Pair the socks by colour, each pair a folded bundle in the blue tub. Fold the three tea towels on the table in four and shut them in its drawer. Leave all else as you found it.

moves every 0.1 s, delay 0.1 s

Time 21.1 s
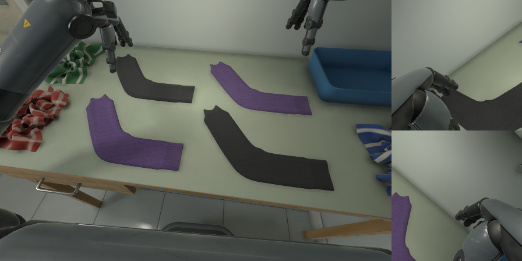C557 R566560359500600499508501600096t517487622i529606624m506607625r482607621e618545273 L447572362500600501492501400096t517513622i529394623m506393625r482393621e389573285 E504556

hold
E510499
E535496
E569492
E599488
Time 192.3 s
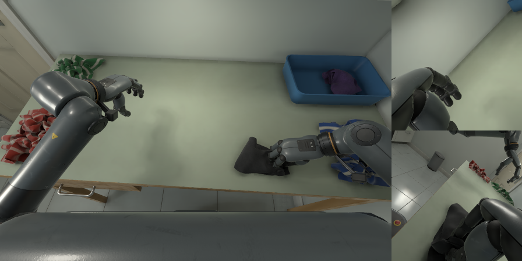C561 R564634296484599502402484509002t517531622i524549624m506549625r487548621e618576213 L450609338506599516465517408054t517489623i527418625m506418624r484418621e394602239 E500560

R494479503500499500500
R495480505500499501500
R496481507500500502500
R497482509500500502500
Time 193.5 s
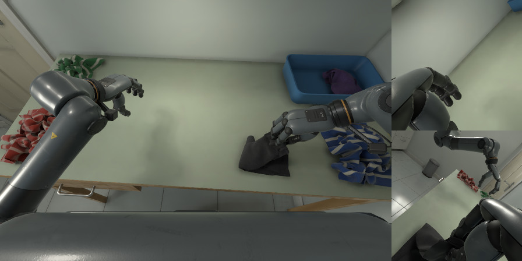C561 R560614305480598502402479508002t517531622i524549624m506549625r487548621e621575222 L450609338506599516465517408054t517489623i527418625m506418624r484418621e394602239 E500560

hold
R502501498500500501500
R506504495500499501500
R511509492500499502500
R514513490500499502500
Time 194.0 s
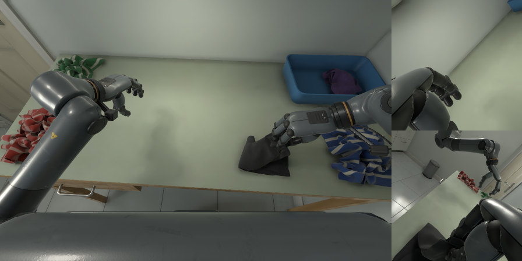C561 R563616303478597502403478507002t517531622i524549624m506549625r487548621e620576219 L450609338506599516465517408054t517489623i527418625m506418624r484418621e394602239 E500560

R515515489500498502500
R514516490500498503500
R512518492500499504500
R511519493500499506500
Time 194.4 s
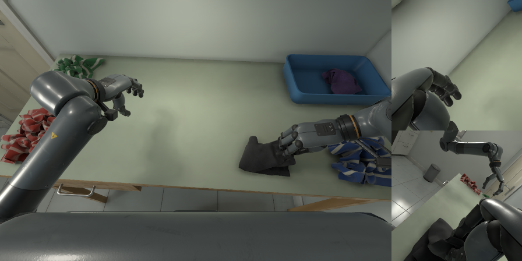C561 R568623299473596502404473505002t517531622i524549624m506549625r487548621e618578214 L450609338506599516465517408054t517489623i527418625m506418624r484418621e394602239 E500560

R510521493500499507500
R509521494500500507500
R506516497500500505500
R504510498500500503500
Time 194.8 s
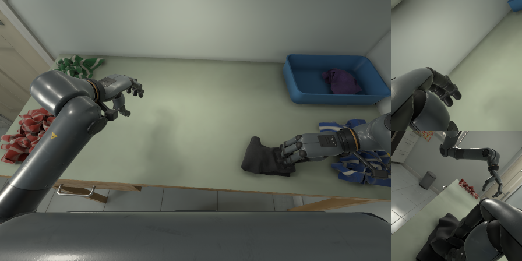C561 R572631296464593502407463504002t517531622i524549624m506549625r487548621e614582212 L450609338506599516465517408054t517489623i527418625m506418624r484418621e394602239 E500560

R502505499
hold
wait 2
Rt502524492
Rt501517495i499490496m500498498r500506501
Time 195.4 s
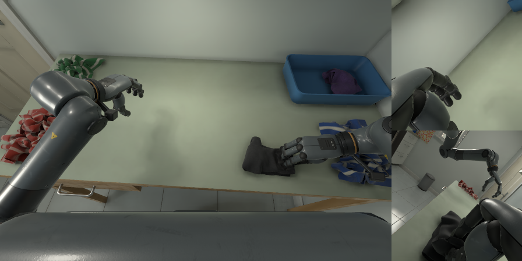C561 R572632296463593502407463504002t517531622i524549624m506549625r487548621e614583212 L450609338506599516465517408054t517489623i527418625m506418624r484418621e394602239 E500560

Rt500499500i501511501m500511500r498520502
Rt499484501i502526501m500527501r497532502
Rt499480501i503529499m500530499r498524500
Rt500482501i502523499m500522499r499511498
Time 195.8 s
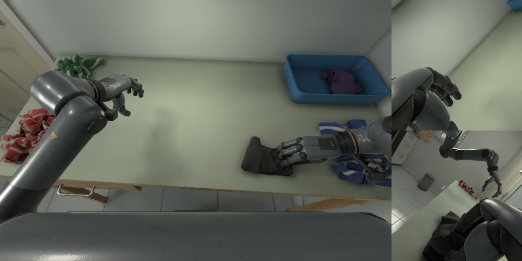C561 R572632296463593502407463504035t517520623i526571626m506572625r485576623e614583212 L450609338506599516465517408054t517489623i527418625m506418624r484418621e394602239 E500560

Rt500492500i501510499m500509499r499506498
Rt500498500
hold
Rt500501500r500501500
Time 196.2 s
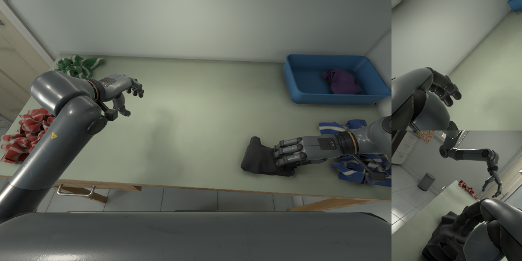C561 R572632296463593502407463504052t517512624i527581625m506581624r484581621e614583212 L450609338506599516465517408054t517489623i527418625m506418624r484418621e394602239 E500560

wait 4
R503495500
R506490500500499499500e504493501
R508483501500498498500e506490502
R509477503500497497500e507490505
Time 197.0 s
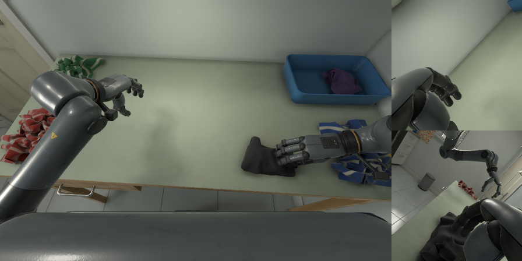C561 R574629296463593502407463503052t517512624i527581625m506581624r484581621e616581212 L450609338506599516465517408054t517489623i527418625m506418624r484418621e394602239 E500560

R504477504500498495500e507490506
R496480506500499493500e508489507
R487483509500499491500
R479485512500500490500
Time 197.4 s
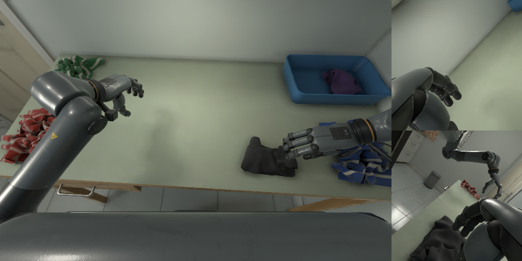C561 R575620298472596501404472501052t517512624i527581625m506581624r484581621e619576216 L450609338506599516465517408054t517489623i527418625m506418624r484418621e394602239 E500560

R480490511500500491500
R486494507500500495500
R493498503500500498500
hold
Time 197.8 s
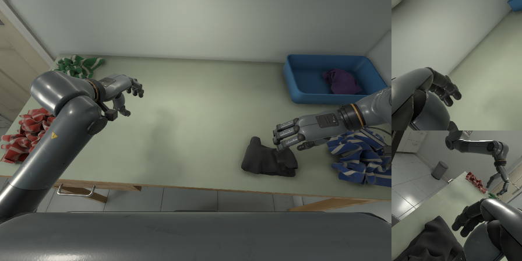C561 R568616302482598500402482501052t517513624i527581625m506581624r484581621e622573221 L450609338506599516465517408054t517489623i527418625m506418624r484418621e394602239 E500560

hold
hold
R494501500500500499500t500497500i500503500m500503500r500503500
R486503500500500498500t500494500i501506500m500506500r499506500
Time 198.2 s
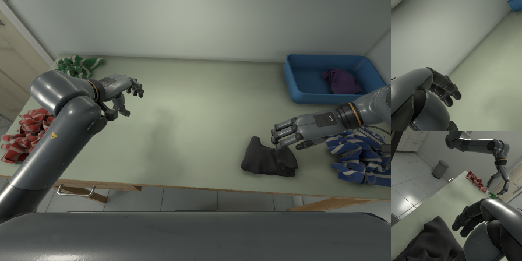C561 R567616302483599500401483501052t517512624i527581625m506581624r484581621e622573221 L450609338506599516465517408054t517489623i527418625m506418624r484418621e394602239 E500560

R476507499500500497500
R468511498500500495500
R468514498501500494500
R473516497501501494500
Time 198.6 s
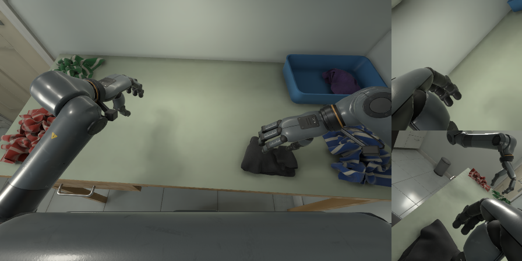C561 R556620302489599500401489500063t517507624i527587625m506587624r484587621e623572227 L450609338506599516465517408054t517489623i527418625m506418624r484418621e394602239 E500560

R483513497500501496500
R492509498500502498500
R495507498501502499500
R495507498501500499500e489525493
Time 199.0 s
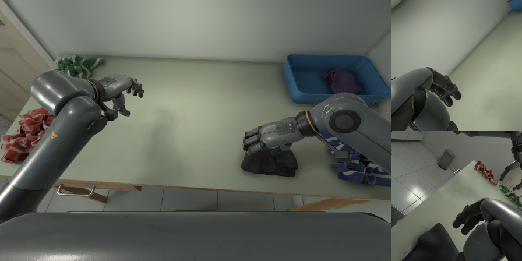C561 R550625301495600500400495502063t517507624i527587625m506587624r484587621e623572229 L450609338506599516465517408054t517489623i527418625m506418624r484418621e394602239 E500560

R495507499501500499500e467562484
R495507500501501498500e445582479
R496509498499504497500e437571482
R495515497499506496500e454541485
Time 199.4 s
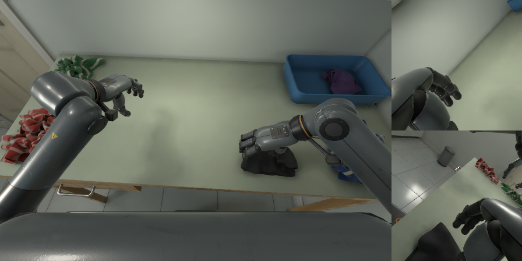C561 R548629301497600501400497505064t517507624i527587625m506587624r484587621e603601222 L450609338506599516465517408054t517489623i527418625m506418624r484418621e394602239 E500560

R496520497499507496500e479515488
R498520498500506496500e493503491
R500516499500504497500
R500510500500502498500
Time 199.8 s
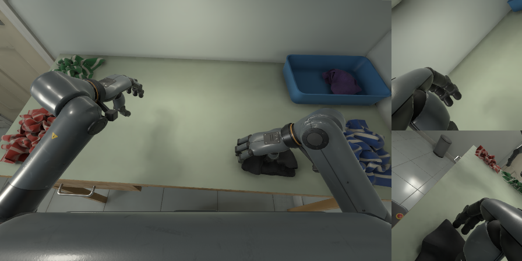C561 R547637300502600500401502513064t517507624i527587625m506587624r484587621e597604218 L450609338506599516465517408054t517489623i527418625m506418624r484418621e394602239 E500560

R500506500500501499500
Rt501499500
hold
hold
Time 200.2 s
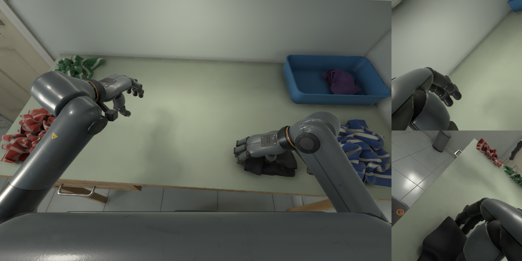C561 R547638300504600500401504515064t516506623i527587625m506587624r484587621e598604218 L450609338506599516465517408054t517489623i527418625m506418624r484418621e395602239 E500560

hold
Rt501506500i499495500m500495500r500495500
R500503500
Ri499495500m500495500r500495500
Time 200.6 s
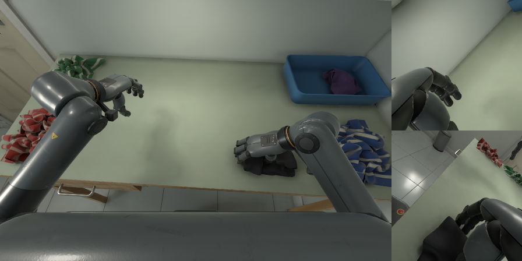C561 R547638300505600500401505515059t516507623i527583625m506584624r484584621e598604218 L450609338506599516465517408054t517489623i527418625m506418624r484418621e394602239 E500560

Rt501506500i500495500m500495500r500495500
Ri500495500m500495500r500495500
Rt501502500i500495500m500495500r500495500
Ri500495500m500495500r500495500
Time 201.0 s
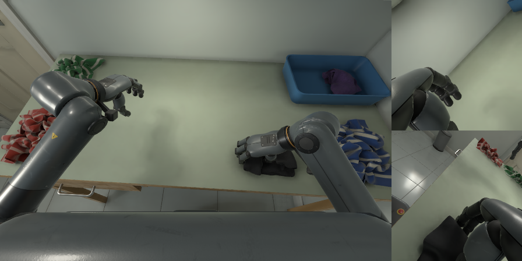C561 R547638300505600500401505515053t516508623i526578625m506578624r485578621e598604218 L450609338506599516465517408054t517489623i527418625m506418624r484418621e394602239 E500560

Rt501502501i500495500m500495500r500495500
Ri500495500m500495500r500495500
Ri500495500m500495500r500495500
Ri500495500m500495500r500495500
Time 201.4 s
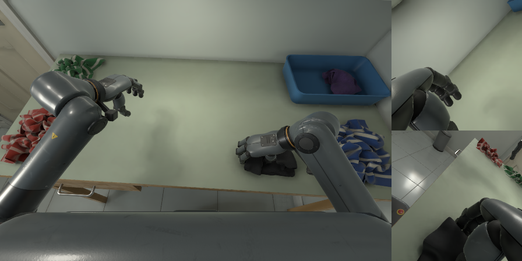C561 R547638300505600500401505515048t516507623i526572625m506572624r485572621e598604218 L450609338506599516465517408054t517489623i527418625m506418624r484418621e394602239 E500560

R501503500t501502500i500495500m500495500r500495500
Ri500495500m500495500r500495500
Ri500495500m500495500r500495500
Ri500495500m500495500r500495500
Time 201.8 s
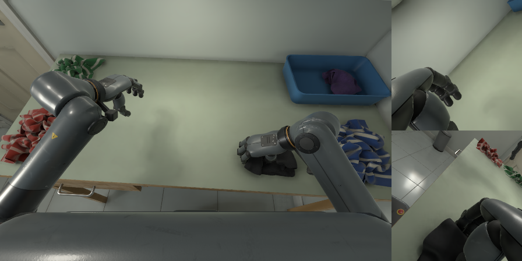C561 R547638300505600500401504515041t516507623i525565625m506565624r486565621e598604218 L450609338506599516465517408054t517489623i527418625m506418624r484418621e394602239 E500560

Ri500495500m500495500r500495500
Ri500495500m500495500r500495500
Ri500495500m500495500r500495500
Ri499495500m500495500r500495500
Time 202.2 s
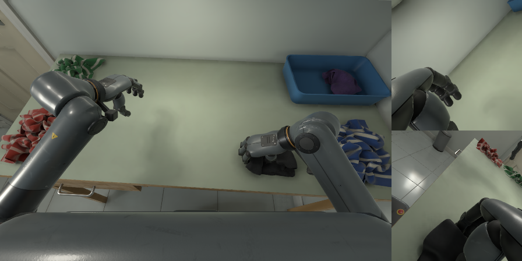C561 R547638300505600500401504515036t516507623i525560625m506560625r486560621e598604218 L450609338506599516465517408054t517489623i527418625m506418624r484418621e394602239 E500560

Ri499494500m500495500r500495500
Ri499494500m500495500r500494500
Ri499494500m500495500r501494500
Ri499493499m500494500r501494500
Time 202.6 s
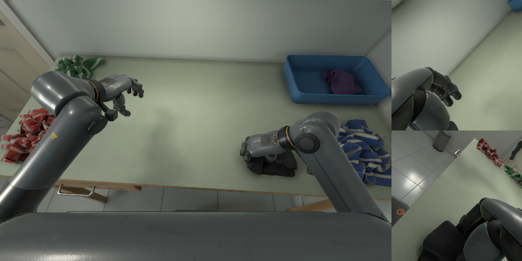C561 R547638300504600500401504514030t516507623i524554626m506554625r487553621e598604218 L450609338506599516465517408054t517489623i527418625m506418624r484418621e394602239 E500560

Rm500494499r501494500
Rt501509500i500497499m500498499
Rt501520499i499493498m500497498
Rt502531496i499488495m500494497r500499499
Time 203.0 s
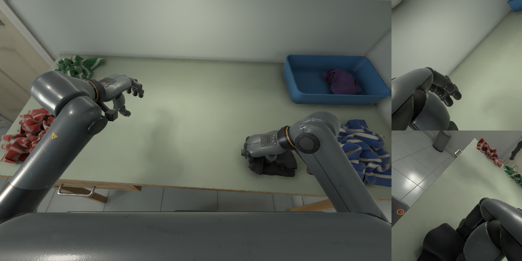C561 R547638300505600500401504515023t516510623i524548624m506550624r487548622e598604218 L450609338506599516465517408054t517489623i527418625m506418624r484418621e394602239 E500560

Rt503538492i499484492m500490496
Rt504534491m500490496
Rt504531491
hold
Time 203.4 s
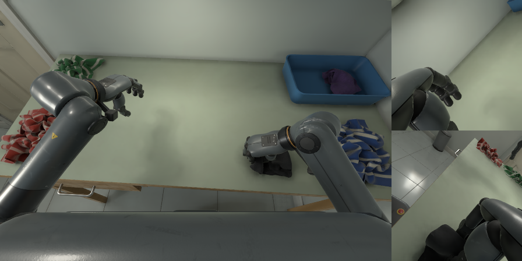C561 R547638300505600500401505515006t516522623i523544622m506545623r487547621e598604218 L450609338506599516465517408054t517489623i527418625m506418624r484418621e394602239 E500560

hold
Rt504531491
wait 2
R498503500
R499501500
R499498500500499503500
R502491500500498506500
R505483500501498509500
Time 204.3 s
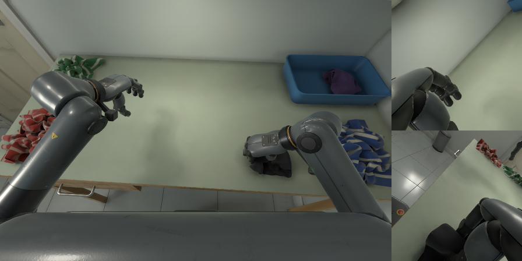C561 R547636300501600500401501513005t516524623i523545623m506547624r487548621e598604217 L450609338506599516465517408054t517489623i527418625m506418624r484418621e394602239 E500560

R508480500501497510500
R511482499501497509500
R513485499501498509500t504529491
R515487499500498509500
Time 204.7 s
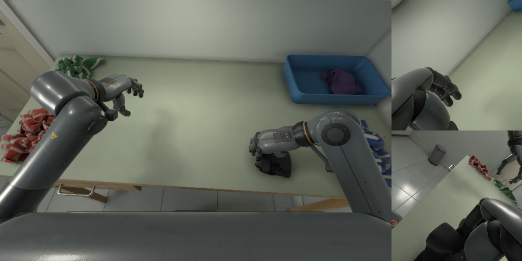C561 R551629299488599502401488510005t516524623i523546623m506547624r487548621e597604216 L450609338506599516465517408054t517489623i527418625m506418624r484418621e394602239 E500560

R518489499500499509500
R521490499500499509500
R523492498500499509500
R523495497501499509500
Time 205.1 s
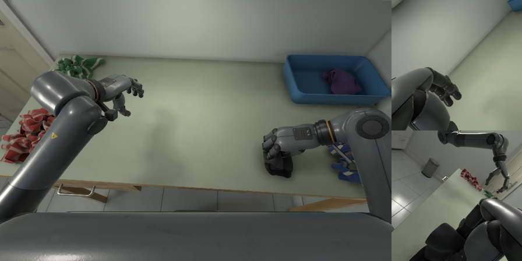C561 R559624299475597503404474508005t516525623i523546623m506548625r487548621e597604214 L450609338506599516465517408054t517489623i527418625m506418624r484418621e394602239 E500560

R522498497501499508500e496503499
R521500498500499508500e500500500
R521503499500499509500e508493499
R521507498500499509500e510491498
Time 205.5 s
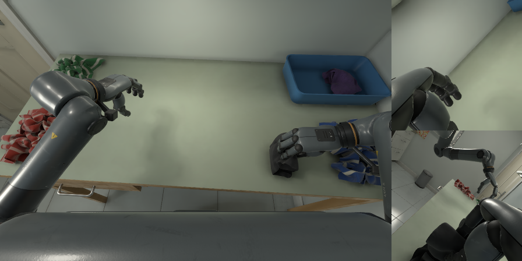C561 R568623298462592504408462507005t516525623i523547624m506548625r487548621e597603213 L450609338506599516465517408054t517489623i527418625m506418624r484418621e394602239 E500560

R521511498500499509500e508494499
R520513498500499508500e509493501
R517512498500499507500e509493501
R512510499500500505500e505496502
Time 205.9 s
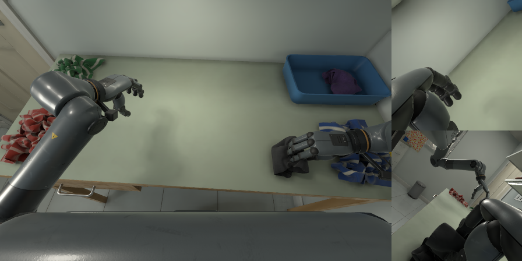C561 R577628296449586503414449505005t516526623i523547624m506548625r487548621e601600213 L450609338506599516465517408054t517489623i527418625m506418624r484418621e394602239 E500560

R506506500
hold
R500500500500500500500
hold
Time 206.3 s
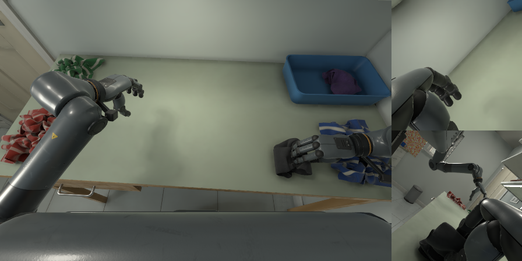C561 R578629296447585504415447505005t516526623i523547624m506549625r487548621e601600214 L450609338506599516465517408054t517489623i527418625m506418624r484418621e394602239 E500560

hold
R499502500500500499500
R497504500500500498500
R496505500500500498500
R497504500500500498500
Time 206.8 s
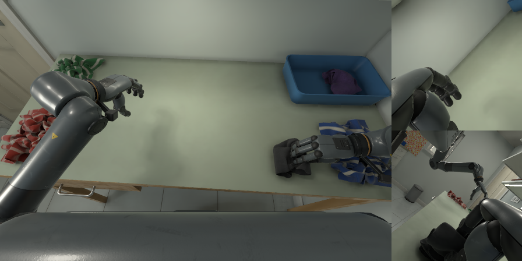C561 R578631296449586504414449505005t516526623i523547624m506549625r487548621e601600213 L450609338506599516465517408054t517489623i527418625m506418624r484418621e394602239 E500560

R498503500
hold
R500500499
hold
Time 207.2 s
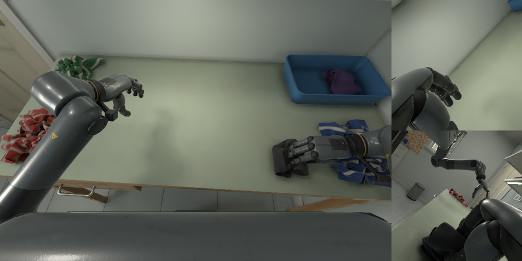C561 R577631296450587504414450505005t516526623i523547624m506549625r487548621e601600213 L450609338506599516465517408054t517489623i527418625m506418624r484418621e394602239 E500560

R500500500
hold
Rt503525493i499488495m500494496r500502501
Rt502511498i501505501m500509500r499511501
Rt501495501i502524502m500521501r498521501
Rt501488501i503527501m500523500r498523500
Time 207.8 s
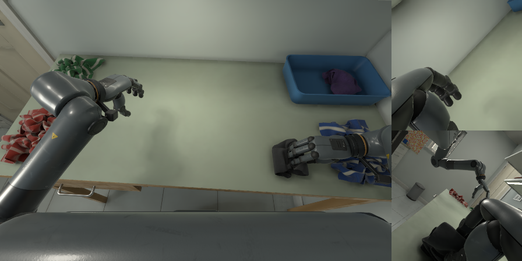C561 R577631296450586504414450505008t516528623i524552625m506554625r487554622e601600213 L450609338506599516465517408054t517489623i527418625m506418624r484418621e394602239 E500560

Rt500484501i502524499m500518499
Rt500491500m500513498r499509499
Rm500506499r499507499
Ri500501500
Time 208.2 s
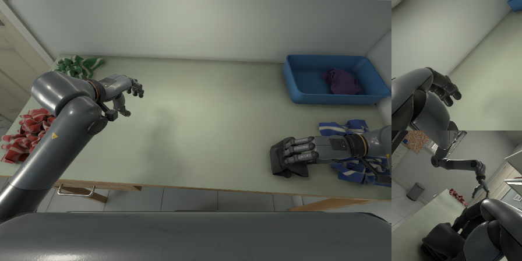C561 R577631296450586504414450505046t517514624i526578625m506577624r485575621e601600213 L450609338506599516465517408054t517489623i527418625m506418624r484418621e394602239 E500560

Rt500501500
Rt500501500
hold
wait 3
R504496500500499499500
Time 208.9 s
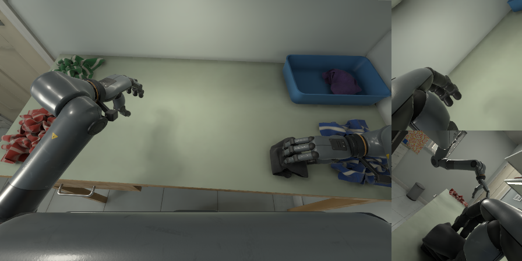C561 R577631296450586504414450505046t517515624i526578625m506578624r485579621e601600213 L450609338506599516465517408054t517489623i527418625m506418624r484418621e394602239 E500560

R508491500500499498500
R514484501500499497500e512489502
R516479501500499495500e521479501
R511480501500499492500e520479499
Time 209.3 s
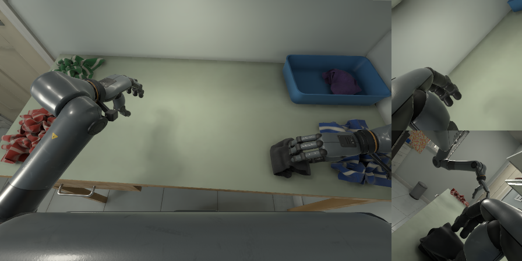C561 R583625297454589503411454504047t517515624i526578625m506578624r485579621e606595214 L450609338506599516465517408054t517489623i527418625m506418624r484418621e394602239 E500560

R503484501499500489500
R497487501499500486500
R492489501500500485500
R488491500500500484500
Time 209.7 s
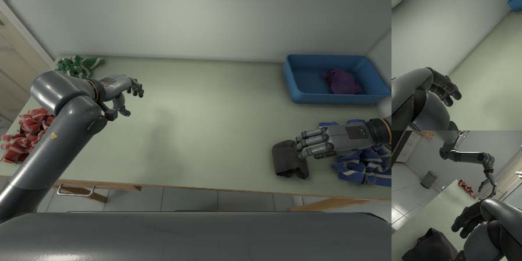C561 R582619297476597502403476504046t517515624i526578625m506578624r485579621e611589213 L450609338506599516465517408054t517489623i527418625m506418624r484418621e394602239 E500560

R485494500500500484500
R486497500500500488500
R490498500500500493500
R495499500
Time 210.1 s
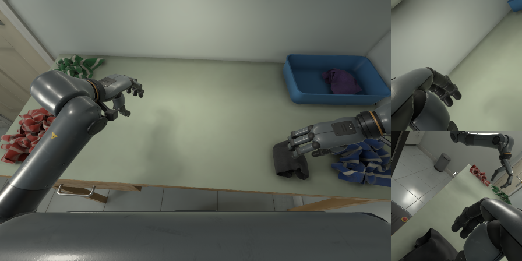C561 R578617297491600501400491504046t517515624i526578625m506578624r485579621e614585213 L450609338506599516465517408054t517489623i527418625m506418624r484418621e394602239 E500560

hold
hold
hold
hold
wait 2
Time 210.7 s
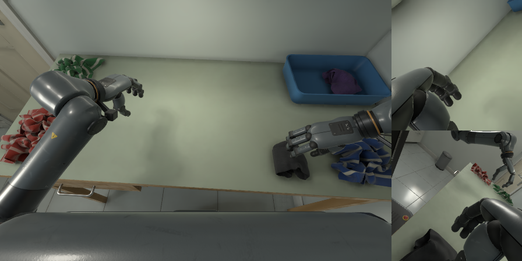C561 R577617297491600501400491504046t517515624i526578625m506578624r485579621e613585213 L450609338506599516465517408054t517489623i527418625m506418624r484418621e394602239 E500560

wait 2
R497503500499500498500t500495500i500505500m500505500r500505500
R493507499499500496500t500489500i501510500m500511500r499510500
R488512499500500493500i501510500r499510500
R484516498500500491500
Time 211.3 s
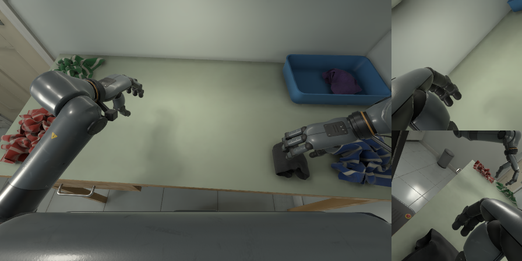C561 R574621297499600500400499504066t517506624i527588625m506588624r484588621e614584214 L450609338506599516465517408054t517489623i527418625m506418624r484418621e394602239 E500560

R485518498500500490500
R489517499500500491500
R494517499500500494500
R498516500501501497500
